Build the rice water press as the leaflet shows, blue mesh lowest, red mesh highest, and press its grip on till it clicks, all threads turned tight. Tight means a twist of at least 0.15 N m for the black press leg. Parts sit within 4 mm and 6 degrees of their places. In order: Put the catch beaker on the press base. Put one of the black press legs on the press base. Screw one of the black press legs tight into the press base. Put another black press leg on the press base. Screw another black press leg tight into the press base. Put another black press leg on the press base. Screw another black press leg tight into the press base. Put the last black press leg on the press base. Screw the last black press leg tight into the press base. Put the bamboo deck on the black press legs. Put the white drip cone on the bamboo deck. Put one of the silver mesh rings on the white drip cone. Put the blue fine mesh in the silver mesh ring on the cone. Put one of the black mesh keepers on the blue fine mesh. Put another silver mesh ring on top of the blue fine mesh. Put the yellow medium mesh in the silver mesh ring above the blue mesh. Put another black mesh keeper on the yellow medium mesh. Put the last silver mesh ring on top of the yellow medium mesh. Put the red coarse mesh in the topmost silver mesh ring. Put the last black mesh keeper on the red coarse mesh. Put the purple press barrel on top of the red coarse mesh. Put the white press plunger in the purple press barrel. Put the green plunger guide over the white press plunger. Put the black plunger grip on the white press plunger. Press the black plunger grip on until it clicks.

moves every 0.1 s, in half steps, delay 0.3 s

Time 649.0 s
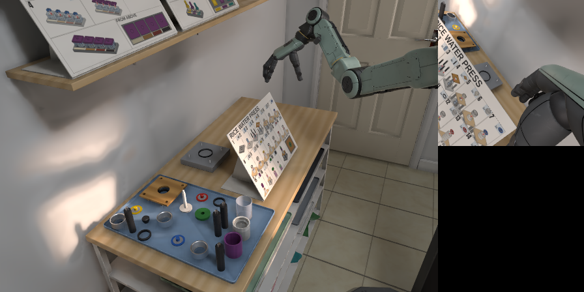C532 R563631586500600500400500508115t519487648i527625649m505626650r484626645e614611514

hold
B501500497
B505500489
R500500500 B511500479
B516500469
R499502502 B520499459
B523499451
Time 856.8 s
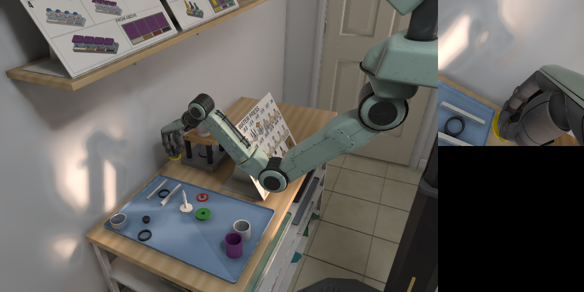C532 R450671519493600505420491560003t520545649i531565650m508570650r487551569e540676478

R545460583499498496500
R539466586497498494500
R535474590497498494500
R532482593497496494500
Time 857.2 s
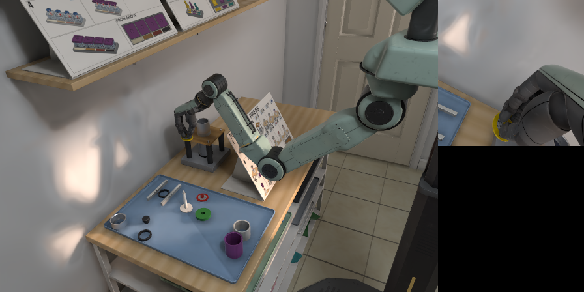C532 R462661536494600504420492560003t520545649i531565650m508570650r487551569e541672489

R530492593497494497500
R527502590497494497500
R521510570499496496500
R512516545500496497500
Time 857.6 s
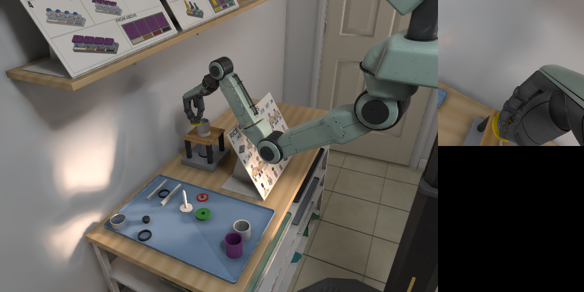C532 R470656556498600501418497558003t520545649i531565650m508570651r487551569e542664503

R505512521
hold
R500502500
hold
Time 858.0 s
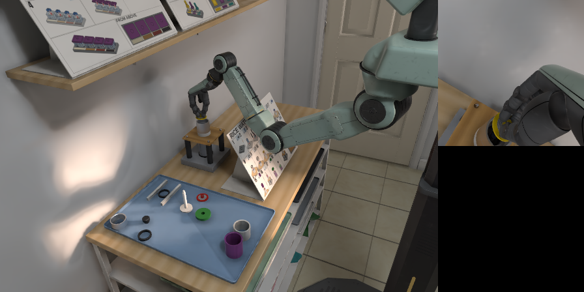C532 R474658570500600500416501555003t520545649i531565650m508570651r487551569e546659512

Rt498507498i500499500
R503510497
R504520496
R503522497
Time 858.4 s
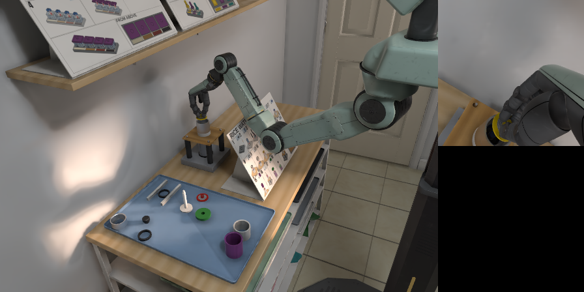C532 R474659570500600500416500555003t520545649i531565650m508570651r487551569e546660513

R501518499
R501516499
R500512500
R500510500
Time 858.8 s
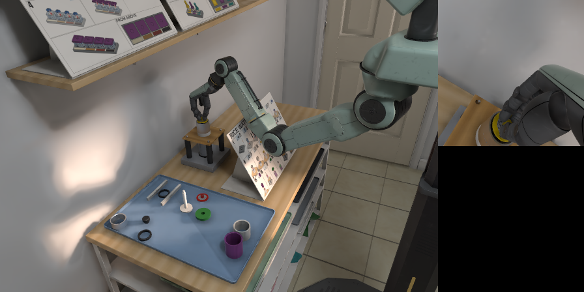C532 R474663569500600500416500555003t519545649i531565650m508570651r487551569e547662511

R500512500
hold
hold
Rt499505499
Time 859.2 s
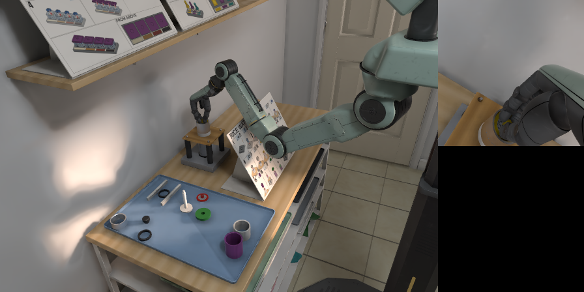C532 R474666569500600500416500555003t519545649i531565650m508570651r487551569e548664511

R500500500t500502499i500500499m500498499
R500496500t500499500i500501500m500501500
R500494500
R500492500t500499500m500501500
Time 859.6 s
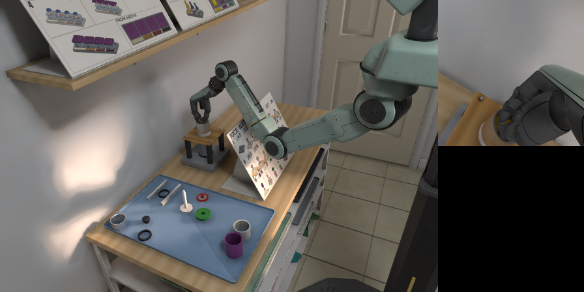C532 R474666569500600500416500555003t519545649i531565650m508570650r487551569e549664510

R500486500t500499500i500501500m500501500
R500466500t500497500i500503500m500503500
R500448500t500496500i500506500m500505500
R500446500m500503500r500499502
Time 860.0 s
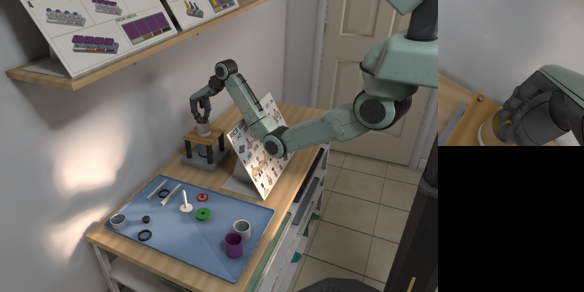C532 R474665569500600500416500555007t519543649i531566650m508572651r487551569e548663511

R500456500m500499499r500498506
R500476500t500500499m500497499r500498508
R500492500m500497499
Rr500499504
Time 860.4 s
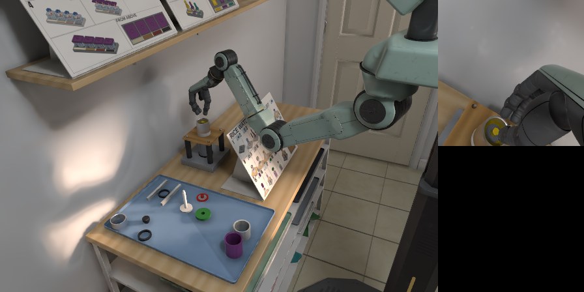C532 R474654569500600500416500555015t519539649i531572650m508576651r487550570e546658513

Rr500500503
Rr500500502
Rt500495502i500508502m499496497
Rt500479504i498525504m498484483
Rt500462502i493540501m499477460
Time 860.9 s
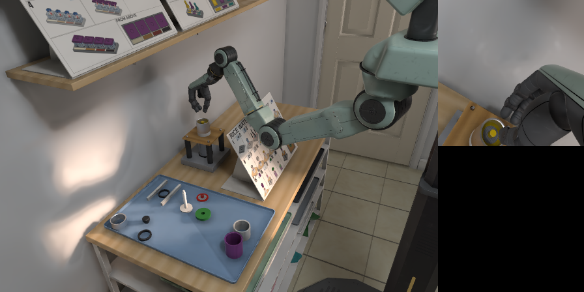C532 R474652569500600500416500555014t519540648i531572650m508573650r487548579e545656514

Rt501457498i490542496m500485450
Rt501467495i492528494m501497460
Rt500482496i495513496
hold
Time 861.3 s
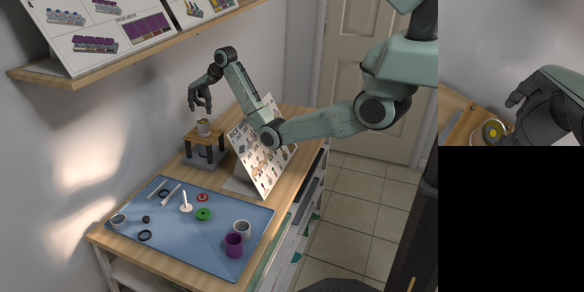C532 R474653569500600500416500555047t519512652i527605653m507551619r487549580e545656514

hold
hold
hold
hold
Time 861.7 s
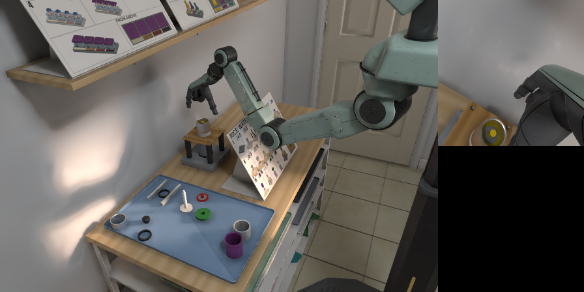C532 R474653569500600500416500555083t519487647i520625648m507553590r487549580e545656514

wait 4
R500506477500510503500t500502501i499491502
R497512452499522504500t500506501i499488502
R492520434497528506500t500509501i500486501
R486524422499532507500t500511501i500488500
R482530421499536507500t500509501i500489500
R478534423497536506500t500506499i500490495
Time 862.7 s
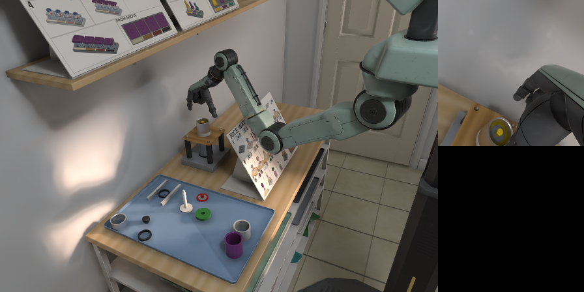C532 R474654564498600500421499561077t519489648i519617650m507553590r487549580e544660510

R474538427497534506500t500505498i501490489
R469540428496534507500t500507499i502490484
R465542433496536507500t500509500i501496492
R461546437497536506500t500509495i501497493
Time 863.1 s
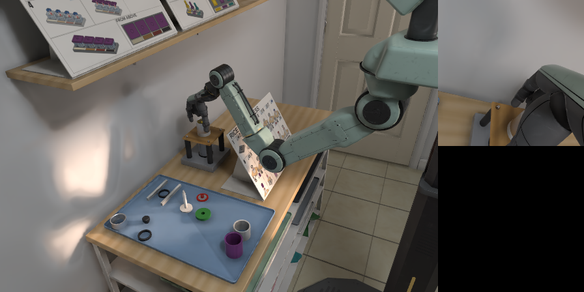C532 R470660547492600499440496580057t519501649i519601649m507553590r487549580e543670495

R457550441497534506500t501511488i500499497
R455552445499534507500t502511484i500500499
R455554451499536507500t501512496i501494498m500500498r500500499
R454556453497536506500t499497502i500500499m501500500r500500501
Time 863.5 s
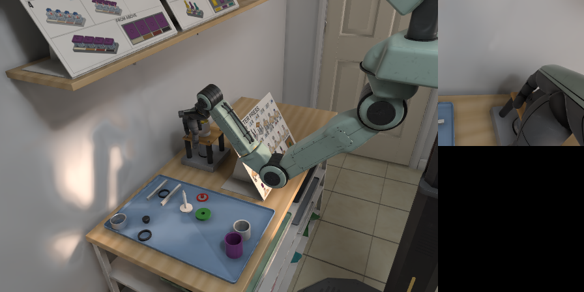C532 R462670532486599500465495593042t520511648i521592635m507553590r487549580e541676481

R453558457497536506500t500499496i500501499r500500501
R451562461499534507500t500503496i500498500m500500499r500500499
R451566464497534509500t501514494i502489497m500499496r500500496
R453566468496536507500t500500498i500501501m499500500r500499500
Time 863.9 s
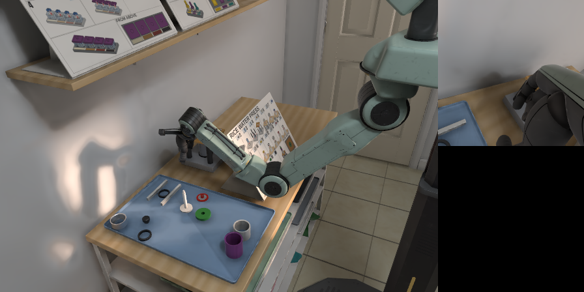C532 R452682521482598503491496600028t521523638i522588632m508553589r487549579e538676471

R457562472497532506500t500496497i499506501m500500502r500500502
R461556476499528507500r500500502
R467554482499526504500
R474550486499520504500
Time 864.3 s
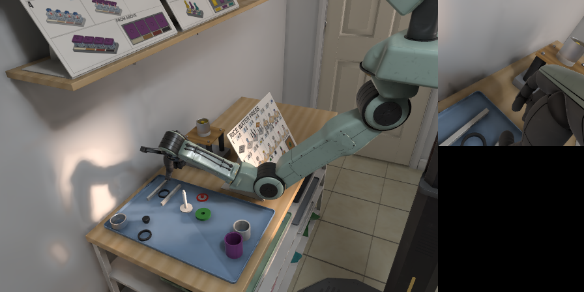C532 R441696513478597506519498598020t521529633i523583631m508552587r487548578e532671465

R484536493499512504500
R494516497
hold
R501498501500500500500
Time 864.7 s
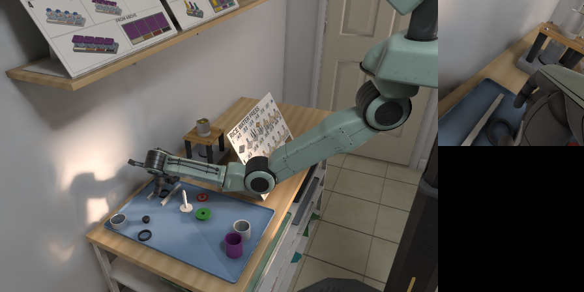C532 R434708509476597510538500593031t521522631i521591632m508552590r487548580e525663463

R501500501
R500500500
R501508501
R503520503
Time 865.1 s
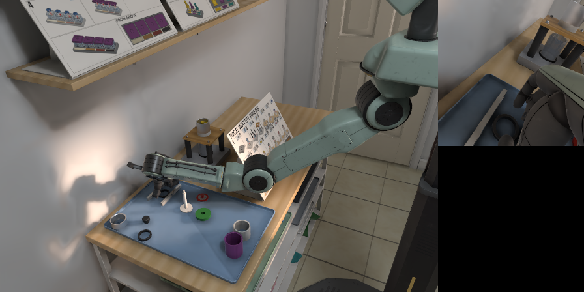C532 R433710509476597510540500592031t521522631i521591632m508552590r487548580e524662463

R501530504
R500530503
R501520501
hold
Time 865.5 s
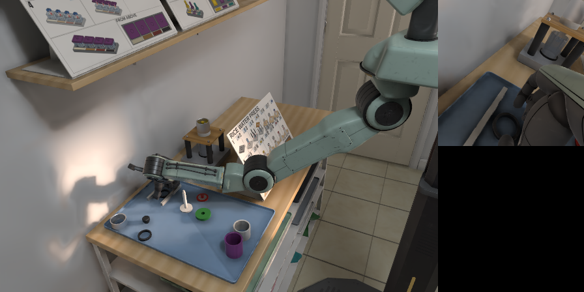C532 R433713509476597510540500592031t521522631i521591632m508552590r487548580e524662463

R500500500
R500500500
hold
Rt501503498i501496498
Rt501505498i501495498
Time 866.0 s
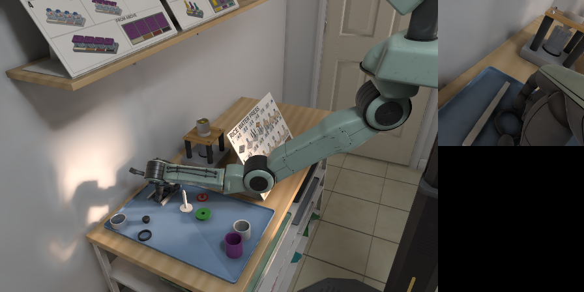C532 R433717509476597510540500592031t521522631i521591632m508552590r487548580e524663463

hold
Ri500496500
Ri500495500
Rt499497501i500499500
Rt500500501i501498499m500500497r500500498
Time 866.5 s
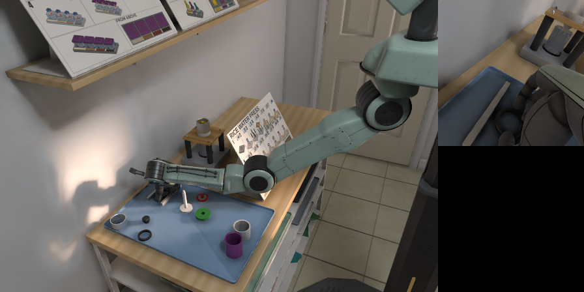C532 R433717509476597510540500592025t522526629i522587630m508552590r487548580e524663463

Rt500502500m500499496r500500496
R500496500t501505498i501495499
R500492500m500500496r500500496
R500484500m500500496r500500497
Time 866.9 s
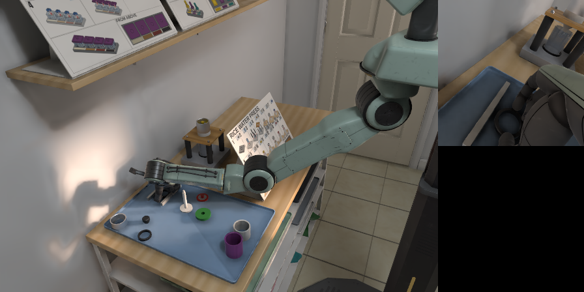C532 R433717509476597510540500592025t522524630i522585630m508552589r487548579e524663463

R500474500m500500496r500500497
R500476500t499503499m500500496r500501497
R500488500r500501497
hold
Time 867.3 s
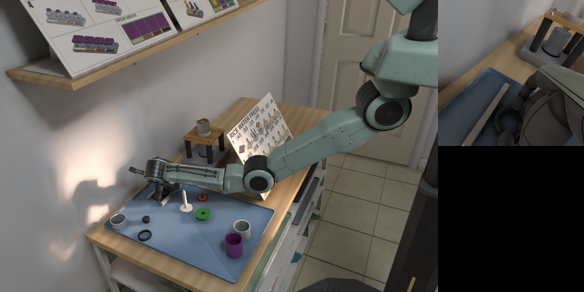C532 R433715509476597510540500592024t523525629i523585631m508552584r487548574e524663463

Rm500501498r500501498
hold
R507484504500498500500
R517460511501492499500
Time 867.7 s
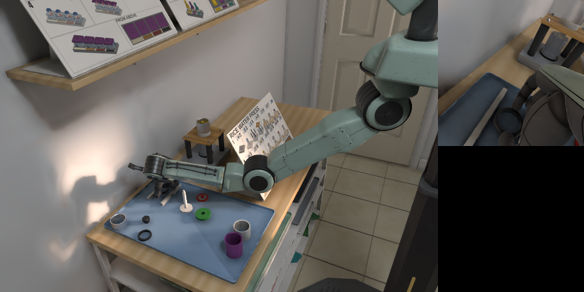C532 R433712509476597510540500592024t522525629i523585631m508552580r487549570e524662463

R530444521501486499500
R540444528501482499500
R546448531503480500500
R550446535503476500500
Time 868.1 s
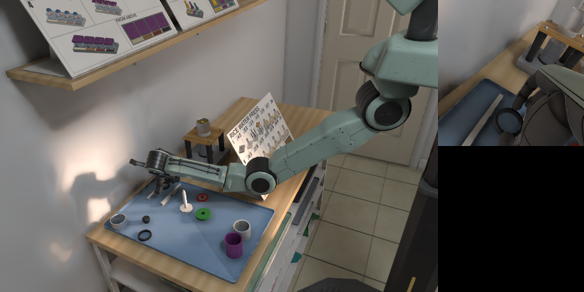C532 R436706511476597510536499593024t522525629i523585631m508553578r487550569e526665463

R556438540503474500500
R559432546504472499500
R562428552503472497500
R560428556501472499500
